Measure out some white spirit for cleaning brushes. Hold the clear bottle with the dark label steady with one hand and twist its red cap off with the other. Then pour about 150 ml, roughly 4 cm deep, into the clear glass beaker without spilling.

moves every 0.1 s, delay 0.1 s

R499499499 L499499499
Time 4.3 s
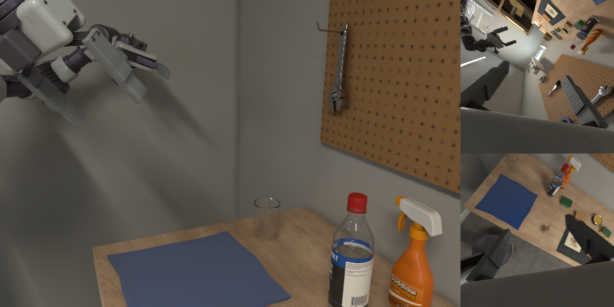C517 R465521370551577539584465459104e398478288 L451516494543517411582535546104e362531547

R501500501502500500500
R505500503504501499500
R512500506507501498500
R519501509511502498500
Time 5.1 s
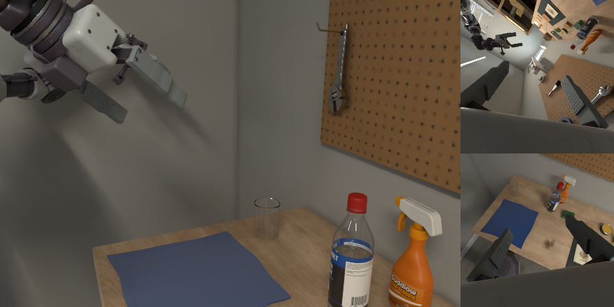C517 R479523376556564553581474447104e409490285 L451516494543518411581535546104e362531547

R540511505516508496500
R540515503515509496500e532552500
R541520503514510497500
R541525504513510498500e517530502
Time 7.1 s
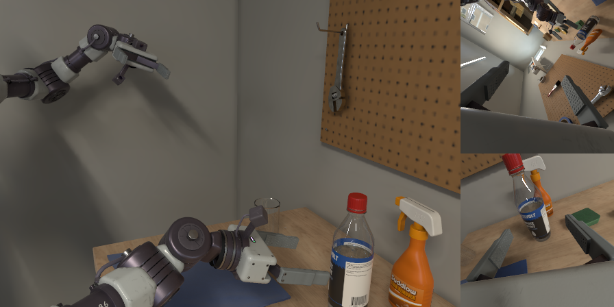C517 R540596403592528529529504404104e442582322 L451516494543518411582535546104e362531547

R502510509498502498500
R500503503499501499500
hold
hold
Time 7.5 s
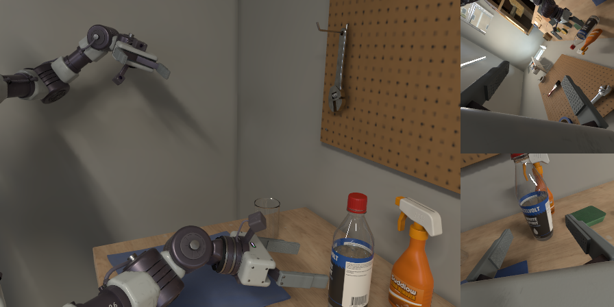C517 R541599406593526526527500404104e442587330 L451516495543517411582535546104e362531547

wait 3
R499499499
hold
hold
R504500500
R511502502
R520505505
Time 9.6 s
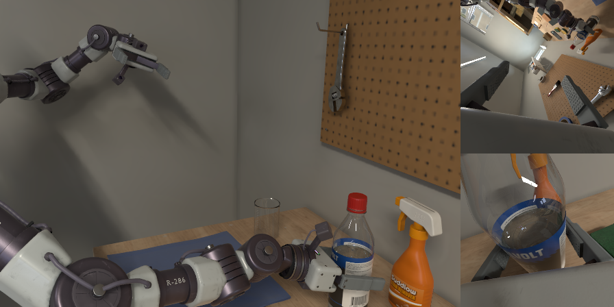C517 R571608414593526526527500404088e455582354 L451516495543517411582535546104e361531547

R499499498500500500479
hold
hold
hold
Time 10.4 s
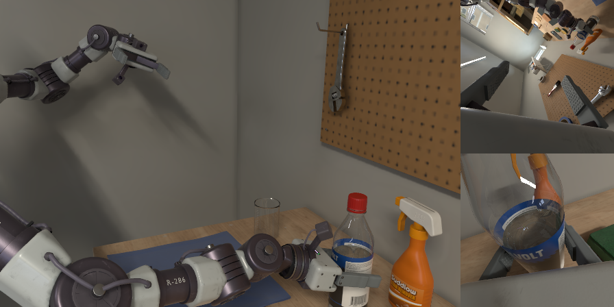C517 R571608414593526526527500404071e456582354 L451516495543517411582535546104e361531547

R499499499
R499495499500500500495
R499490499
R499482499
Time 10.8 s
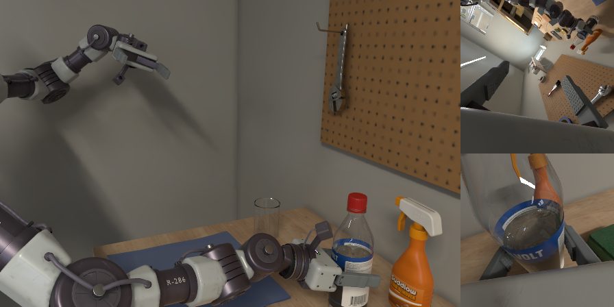C517 R571607414593526526527500404071e456582354 L451516495543517411582535546104e361531547

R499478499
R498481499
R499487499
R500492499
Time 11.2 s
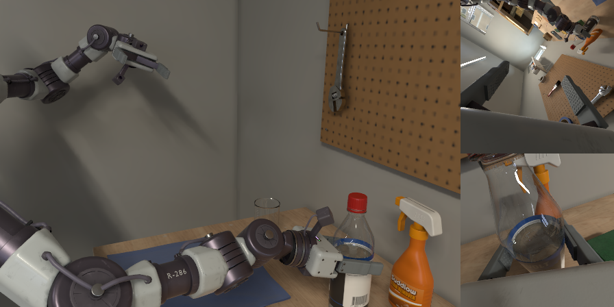C517 R571600414593526526527500404074e457580351 L450516494543517411582535546104e361531547

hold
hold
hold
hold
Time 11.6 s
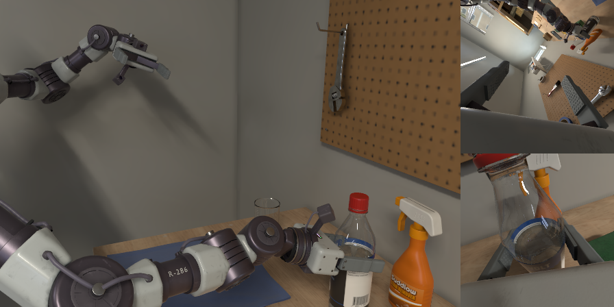C517 R571599414593526526527500404075e457580351 L451516494543517411582535546104e361531547

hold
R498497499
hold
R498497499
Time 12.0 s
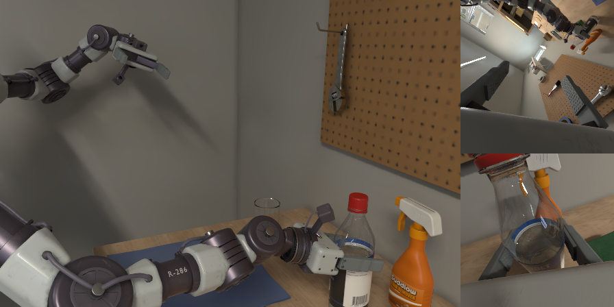C517 R571599414593526526527500404072e457580351 L451516494543517411582535546104e361531547

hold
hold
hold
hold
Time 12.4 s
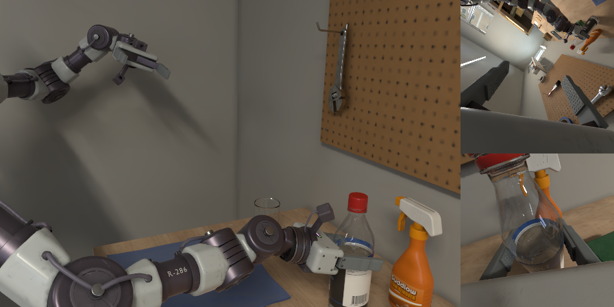C517 R571599414593526526527500404071e457580350 L451516494543517411582535546104e361531547

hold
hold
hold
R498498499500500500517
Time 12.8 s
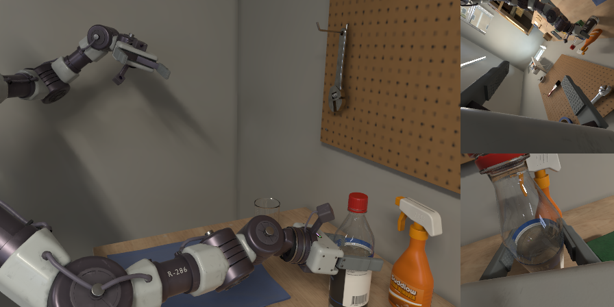C517 R571599414593526526527500404071e457580350 L451516494543517411582535546104e361531547

hold
hold
R499501499
hold
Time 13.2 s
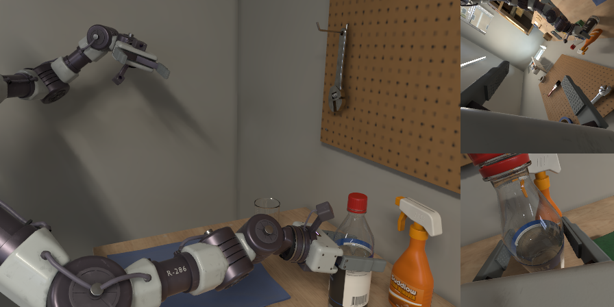C517 R571598414593526526527500404088e457580350 L450516494543517411582535546104e361531547

hold
R499501499
R498504499
R498509499
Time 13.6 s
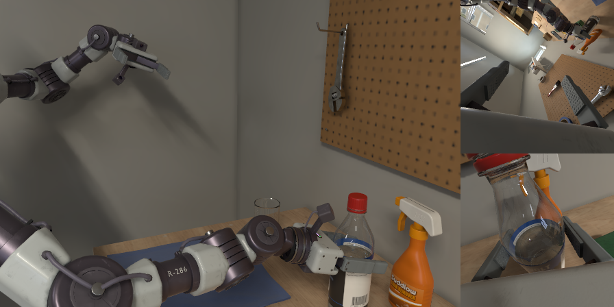C517 R571599414593526526527500404088e457580351 L451516495543517411582535546104e361531547

R499514499
R499516499
R499514499
R499510499
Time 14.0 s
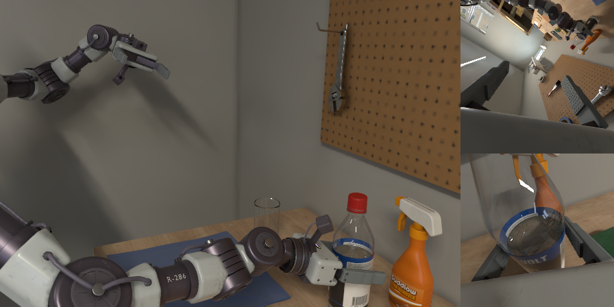C517 R571605414593526526527500404088e456581352 L451516494543517411582535546104e361531547

hold
hold
R499499499500500500479
hold
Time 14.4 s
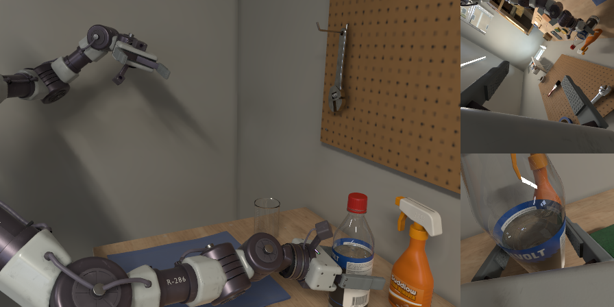C517 R571607414593526526527500404088e456582353 L451516494543517411582535546104e361531547

R499499499
hold
hold
hold
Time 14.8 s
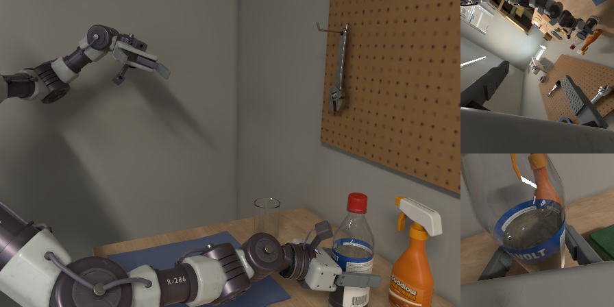C517 R571607414593526526527500404073e456582353 L451516495543517411582535546104e361531547

hold
hold
hold
R499495499
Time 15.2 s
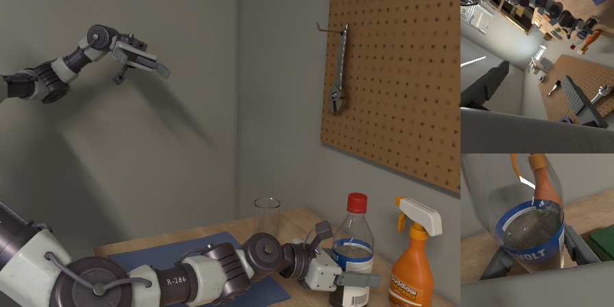C517 R571607414593526526527500404071e456582353 L451516495543517411582535546104e361531547

R499491498
R499483499
R499478499
R498479500
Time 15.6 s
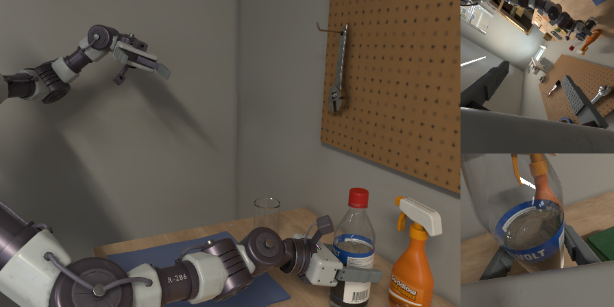C517 R571604414593526526527500404071e456581352 L451516494543517411582535546104e361531547

R498484499
R499490499
hold
hold
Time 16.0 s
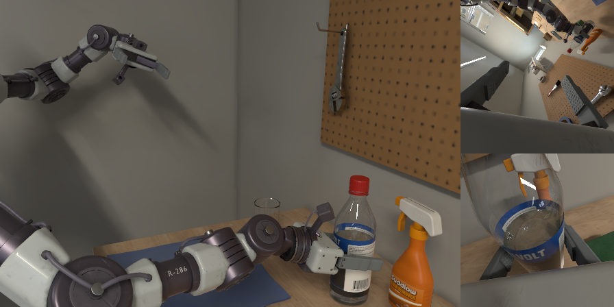C517 R571599414593526526527500404071e457579350 L451516494543517411582535546104e361531547

hold
hold
hold
hold
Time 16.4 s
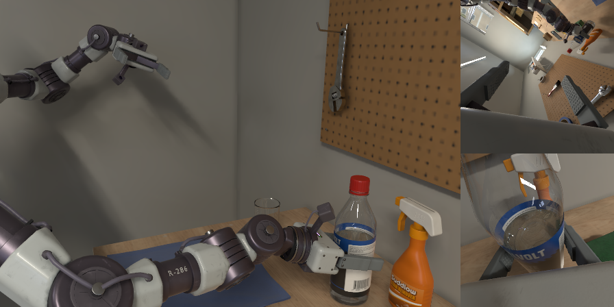C517 R571599414593526526527500404071e457579350 L451516494543517411582535546104e361531547

R498499500
hold
hold
hold
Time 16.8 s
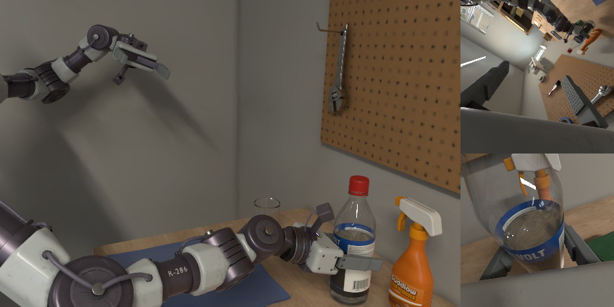C517 R571599414593526526527500404071e457579350 L451516494543517411582535546104e361531547

R495496499500499499500 L502500493504500497500
R492493500499499498500 L507502487508500494500
R489492500498498497500 L514504478513500491500
R487491501498497496500 L520505471519500488500
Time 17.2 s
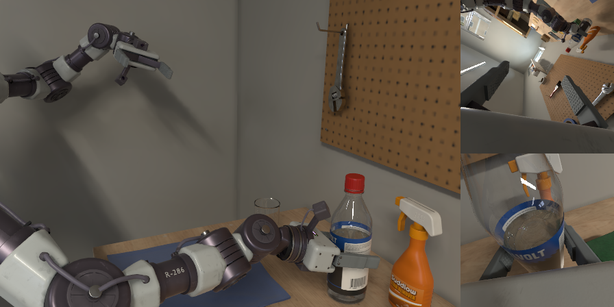C517 R569598415593525527528498404071e457580349 L453517491544522413583526549104e363530547

R484489502498497495500 L526507464524502486500
R481487503497496494500 L529507461526503484500
R478486505496495493500 L530508461528505484500
R476485506496495492500 L529508461529506485460
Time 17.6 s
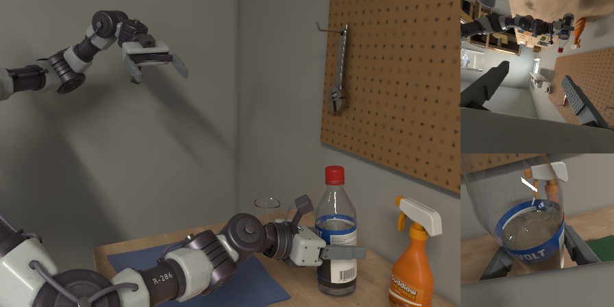C517 R562594416593519531533492406071e455581344 L465520477548541422587491549104e376523544

R474484508496495492500 L529507461529507486460
R473484508496495492500 L528507462529508487460
R473484510495495491500 L528508463529510488463
R474485511495496491500 L529509463529511489500e539459457
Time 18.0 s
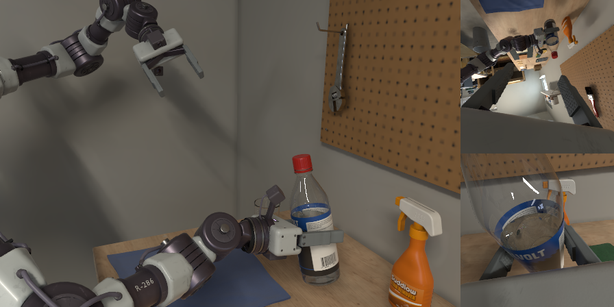C517 R551588419592511537538482409071e452581338 L478524461549561438586457526082e394509533

R475486513496496491500 L529512464529512491500e536458451
R476486513496496492500 L529514466529513492500e535463445
R477488512496497492500 L529518468528514493500e531466440
R479490512497497493500 L528520470527515495500e527469435
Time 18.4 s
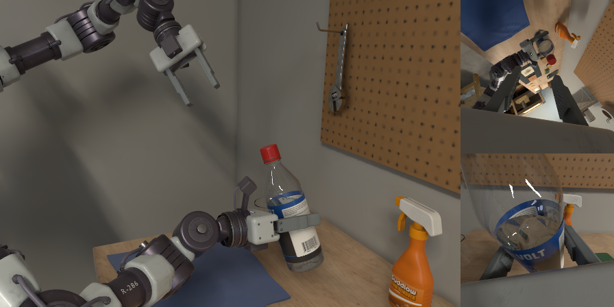C517 R541583424591502541540471413071e450583336 L492530445548577458582443488058e410492513

R482491511498497494500 L526520474525515496500e525477433
R486491509498498495500 L522518478522513497500e519484437
R488494508498498496500 L516514485516510498500e513489449
R490494507498499496500 L509508491511506499500
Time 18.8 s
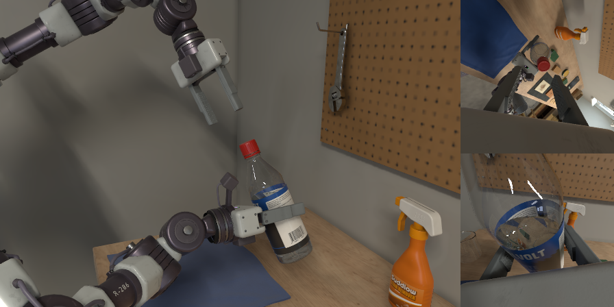C517 R535580428589496544540465416071e448585337 L503539435544587478573451453058e419482487

R493495504499499498500 L503503497505503499500
hold
L498500501500500500500
hold
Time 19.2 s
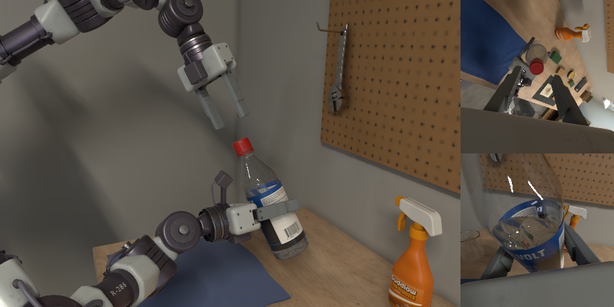C517 R533579429589495546541463417071e448585337 L505540433544588482571454446058e421480478

hold
hold
R498498501 L497498501
L496498502
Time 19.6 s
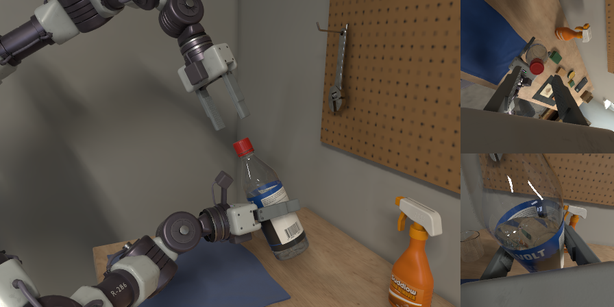C517 R533579429589495546541463417071e448585337 L505540433544588482571454446058e421480478

R498498503 L495498502
L495498502
hold
hold
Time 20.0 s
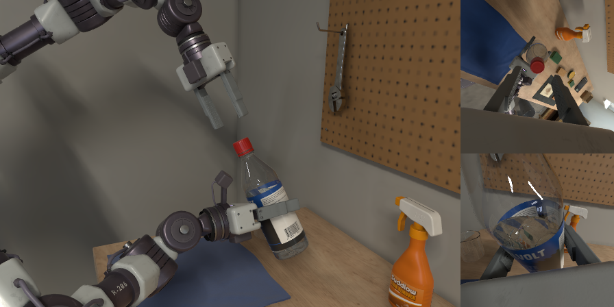C517 R533579430589495546541463417071e448585338 L505540434544588482571454446058e421480479

L500504499
L503509498
R498498501 L506515497
L509519496
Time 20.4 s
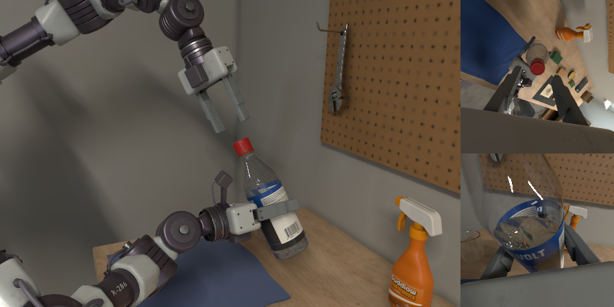C517 R533579430589495546541463417071e448585338 L506543433544588482571454446058e422481478

L509519496500500500500
L506517497
L504513498
L502510498500500500460
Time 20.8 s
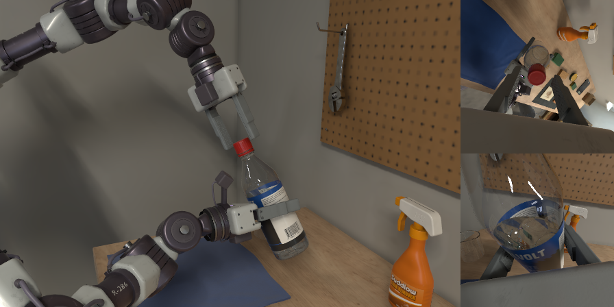C517 R533579430589495546541463417071e448585338 L510551431543588482571455446058e425486475

L500505499500500500460
L499501500500500499460
L498499501500500499460
L497499502500500500460
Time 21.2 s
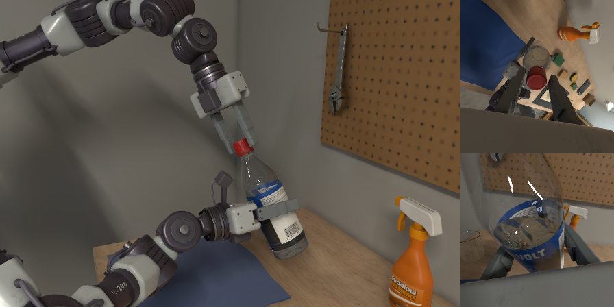C517 R533579430589495546541463417071e448585338 L511553430543588482571454446039e426488474

L498499501500500500465
hold
hold
hold
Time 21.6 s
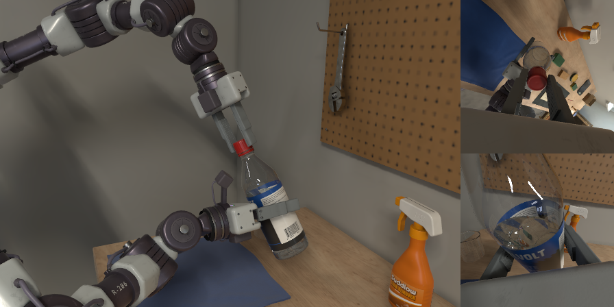C517 R533579430589495546541463416071e448585338 L511553430543588482571455446034e426488474

L497498501
L497498501499498500500
R498498501499500499500 L497498501496492501500
L498499501492483503500
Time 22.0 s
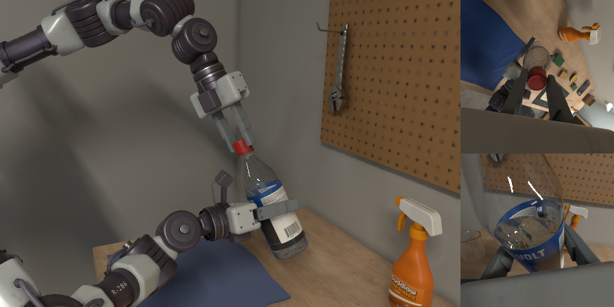C517 R533579430588495546542463417071e448585338 L511553431543588482572454448033e426488474

L498498500486473505500
R499498499501503498500 L498498500483465507500
L498498501480458508500
L497498501478455509500
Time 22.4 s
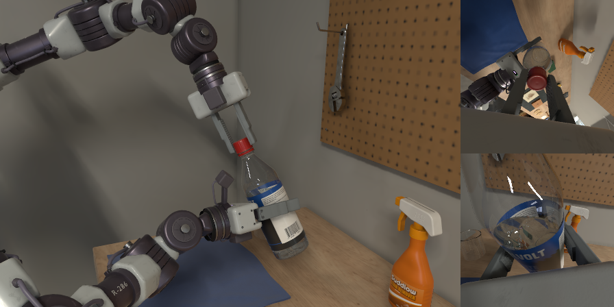C517 R533579430588496547542463417071e448584336 L511553430543588482588455489033e427490474

L497498502477454509500e504508498
L498498501478455509500e501503497
L498498500478455509500e501501496
L497497500478455509500e501501497
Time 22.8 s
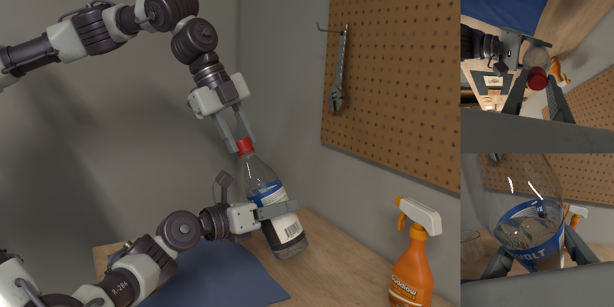C517 R533579430589495545541463416071e448585338 L511553431543588482576475560033e428493474

L497498500478455509500e500501498
L498498501478454509500
L498498501478454509500e500502497
L498498501478455508500e500499499
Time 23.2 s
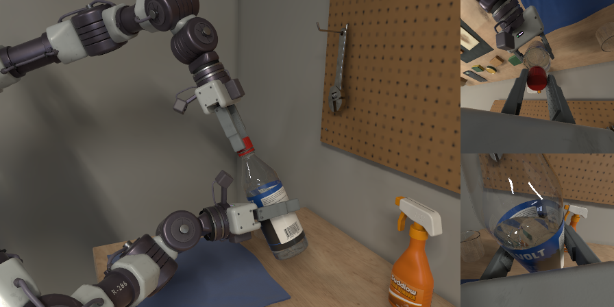C517 R533579430589496545541463416071e448585338 L511553431543589482522509597033e428494474

L497497501478455508500e500499499
L497497501478454509500e500501497
L498498501477454509500e501501497
L498498501478454509500
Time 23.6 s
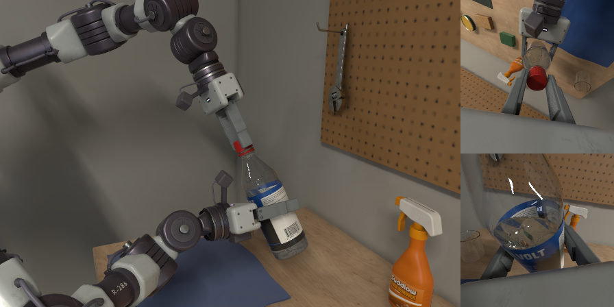C517 R533579430589495545541463417071e448585338 L511553430543589482456538581033e428493474

L498498501478455509500e501502497
L498498501478455508500e501500498
L497498501478454508500e500499499
L497498501478454509500e500500498
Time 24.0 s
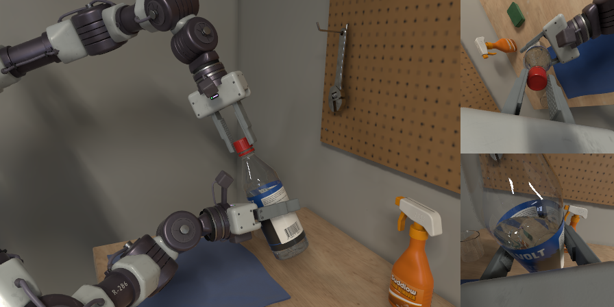C517 R533579430589495546541463417071e448585338 L511553430543588482414546521033e428493474

L498498502478455509500
L498498502478455509500e501502497
R498498500 L498498501478454509500e499500498
L497498501478454508500e500499499
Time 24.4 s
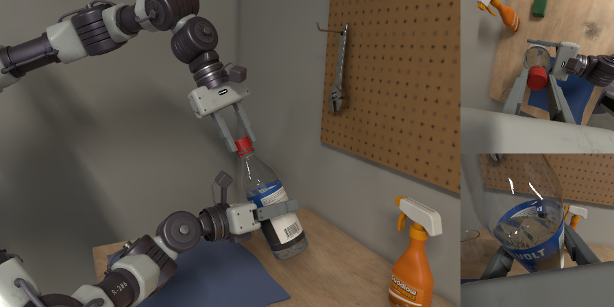C517 R533579430589495545541463417071e448585338 L511553431543589482419529449033e428494474

L497498501478454509500e500500498
L497498501479456509500e500501497
L498498501482462507500
L497499501486471506500e501502497
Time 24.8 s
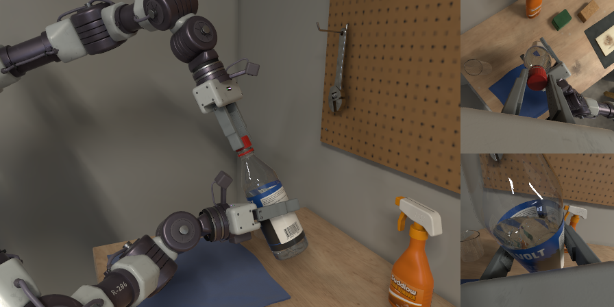C517 R533579430589495545540463417071e448585338 L511552431543588482467497406033e428493474

L497499501491483503500
L496497501497494501500e499496498
hold
hold
